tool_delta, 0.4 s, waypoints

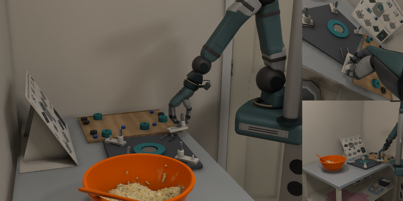R 123 531 1501, 17 98 2, -98 18 -12, 15, tips 15 31 124, 24 62 126, 6 60 126. Base. Camera 606, 0 28 96, 100 0 0

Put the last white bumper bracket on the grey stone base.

R506502515500499498485t500504499i499497499m501499499 B500500500
